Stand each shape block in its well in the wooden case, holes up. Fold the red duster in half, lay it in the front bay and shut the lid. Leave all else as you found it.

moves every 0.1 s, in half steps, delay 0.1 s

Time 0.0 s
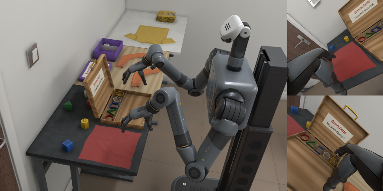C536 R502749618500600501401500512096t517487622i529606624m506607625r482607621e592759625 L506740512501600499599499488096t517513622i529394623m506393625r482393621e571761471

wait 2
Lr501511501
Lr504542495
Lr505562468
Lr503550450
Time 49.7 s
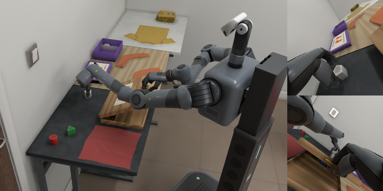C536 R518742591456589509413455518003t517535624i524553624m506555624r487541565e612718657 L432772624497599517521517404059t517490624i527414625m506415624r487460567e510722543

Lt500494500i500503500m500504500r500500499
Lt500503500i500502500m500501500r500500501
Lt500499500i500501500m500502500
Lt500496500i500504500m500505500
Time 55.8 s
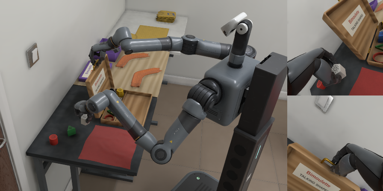C536 R449712606479598504404478520003t517537624i524557625m506556625r487541567e571687617 L441755543489599512570516430030t517479624i526429624m506435624r486457556e533753486

Rt500491499i501509500m500510500 L550492525502490502500
Rt500493500i501506500m500507500 L571488536502486502500t501489498i500506499
Rm500502500 L582488547502484502500t501487497i499507499m500505498e549530516
Rt500499501 L581490559502482502500t501485497i499508499m500506498
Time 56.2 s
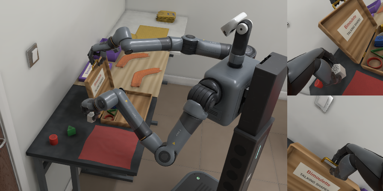C536 R450712606479598505404478520020t517529623i525565625m506566624r487541567e571687617 L453753549486598513575519437030t517479624i526429625m506435624r486457556e542758488

L574492573502480500500i499508498
L563496584502480500500
L550498591500482500500m500507497
L536500598500484498500
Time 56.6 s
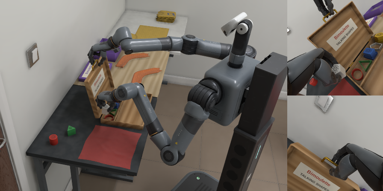C536 R450712606479598505404478520021t517528624i525565625m506565624r487541567e571687617 L468752565483598512584520449030t517478623i526429624m506435624r486457556e546762497

R500496500t500498500i500503500m500502500 L525504601500484498500
R504484500t500497500m500503500 L519508602498484498500
R508468499i500503500 L515512602498486498500
R510462499 L515516602500486498500
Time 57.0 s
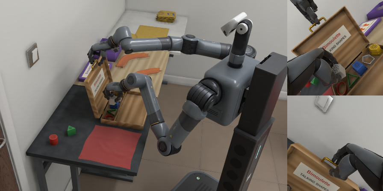C536 R450710606479598505404478520025t517526624i525568625m506568624r487541567e571685618 L473753587483598509590519460030t517478623i526430624m506435624r486457556e542761513

R512462497 L515522602500484498500e478484564
R525472508498508496500e512482525 L516532592500482498500e473480550
R544482522499514494500 L515540578500484498500e477482538
R565496536499516492500 L511544555500486498500e480486520
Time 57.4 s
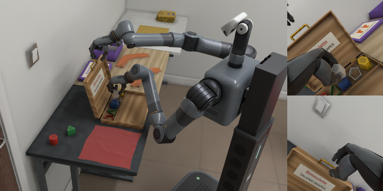C536 R455703607481598505405480524027t517525624i525569625m506568624r487541567e574682624 L477759608484599506594517472030t517478623i526430624m506435624r486457556e537758526

R580506545497518492500 L507540531500488500500e491494509
R588512550497520492500 L503524512502494500500
R590512550497520492500 L502508502t501487498i500507499m500505499
R590510550497520492500 Lt501490498i500505499m500504499
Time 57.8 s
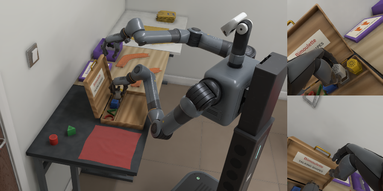C536 R470704615485599505408484535027t517525624i525569625m506568624r487541567e581684637 L478766614484599505596517478030t517478623i526430624m506435624r486457556e536757527

R588510550497518490500e553508557
R584510550497518490500e554508551
R578510547497518492500e550508543
R565508538497514494500e547506536
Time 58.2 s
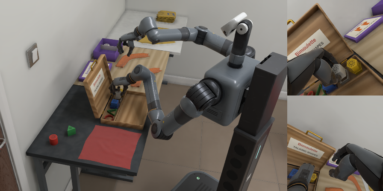C536 R489706626491600505413490548027t517525624i525569625m506568624r487541567e593687651 L478766614484599506596517478030t517479624i526429624m506435624r486457556e536757527

R548506526497510494500
R525504514
hold
hold
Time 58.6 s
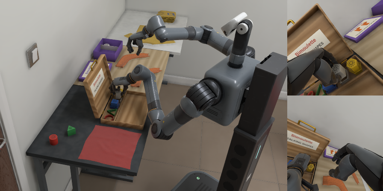C536 R500707632495600503417494555027t517525624i525569625m506568624r487541567e601689656 L478766614484599506596517478030t517479623i526429624m506435624r486457556e536757527

hold
L500502498498498500500
L498504498
L498506498498500498500
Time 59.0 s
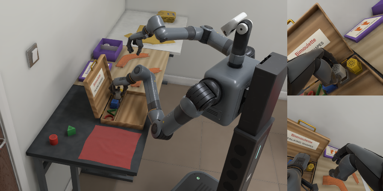C536 R500707632495600503417494555027t517525624i525569625m506568624r487541567e601689656 L478766614484599505596516479030t517479623i526429624m506435624r486457556e536757527

L496508496498500498500
L498510496
L500514498
L500516500
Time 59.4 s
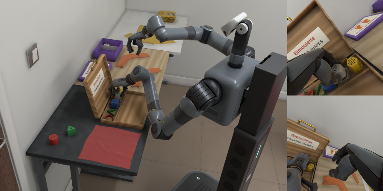C536 R500707632495600503417495555027t517525624i525569625m506568624r487541567e601689656 L477769613485599504596515479030t517479623i526429624m506435624r486457556e536757526

L500514500
L500514500
L500514500
hold
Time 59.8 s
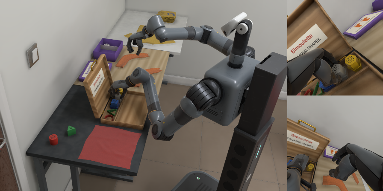C536 R500707632495600503417495555027t517525624i525569625m506568624r487541567e601689656 L477771613485599504596515479030t517479623i526429624m506435624r486457556e537757526

L502502500
hold
hold
L500502500t501492498i500505499m500504498
Lt500497500i500502500m500501500
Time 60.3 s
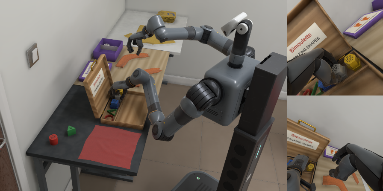C536 R500707632495600503417494555027t517525624i525569625m506568624r487541567e601689656 L477772613485599504596515479030t517478623i526429624m506435624r486457556e537758526

Lt500501500i500499500m500499500
L500502500t500501500i500499500m500499500
Lt500502500i500498500m500498500
Lt500502500i500498500m500498500
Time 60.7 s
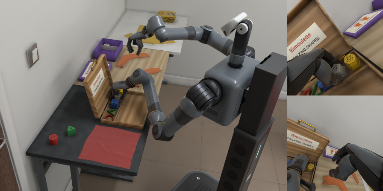C536 R500707632495600503417494555027t517525624i525569625m506568624r487541567e601689656 L477773613485599504596515479034t516480623i526427625m506433625r486457556e537758526

Lt500505500i501495500m500493500r500501502
Lt500503500m500491500r500501505
Li500498500r500501505
Lr500501505
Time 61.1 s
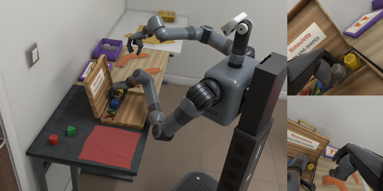C536 R500707632495600503417494555027t517525624i525569625m506568624r487541567e601689656 L477773613485599504596515479042t517482623i526423625m506424625r487458560e537758526

L500496500r500501505
L500480500r500501505
L500462496t500503500i500498500m500498500
L498460482500504500500t500508500i501492500m500492500
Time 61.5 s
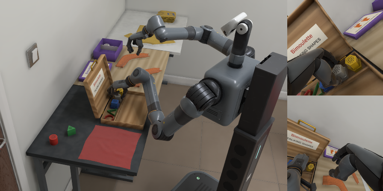C536 R500707632495600503417495555027t517525624i525569625m506568624r487541567e601689656 L477770613485599504596515479044t516484623i526423625m506423625r487459566e537757526

L493466461500508502500t500509500i501491500m500491500
L490474433502510502500m500493500
L488480413502510502500e503512422
L485482400500510502500e506508412
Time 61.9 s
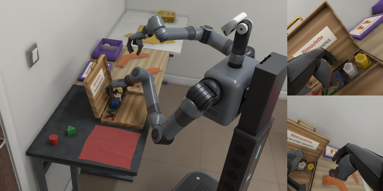C536 R500707632495600503417495555027t517525624i525569625m506568624r487541567e601689656 L475762600484599506594517472062t516493623i527414625m506414625r487460566e537759515

L483484398500510502500e514506411
L483488398502510502500e520502413
L483490398500512502500
L481490398500512500500
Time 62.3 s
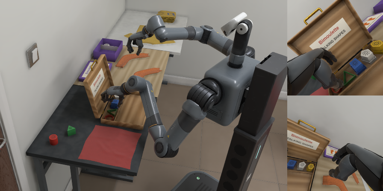C536 R500707632495600503417495555027t517525624i525569625m506568624r487541567e601689656 L472760580483598508592519465063t516493623i527414625m506413625r487460566e539760500

L479490400500514500500
L473494399500518500500
L464498404498522500500
L447502423496528498500
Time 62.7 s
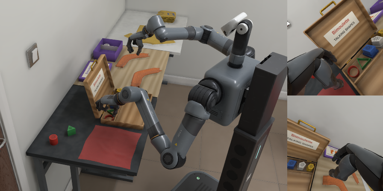C536 R500707632495600503417494555027t517525624i525569625m506568624r487541567e601689656 L465758556484598510586519452063t516493623i527414625m506413625r487460567e546756478

L428506447496532496500
L412512470496532496500
L401514485496532496500
L398514491496530498500
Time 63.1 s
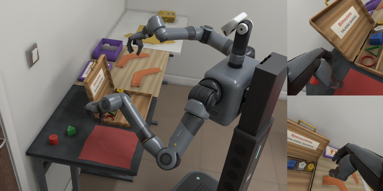C536 R500707632495600503417494555027t517525624i525569625m506568624r487541567e601689656 L447760547491599510571514431063t516493623i527414625m506413625r487460567e535748475

L399514489496526498500
L405514484494526497500
L415514480494526497500
L441514485496522500500
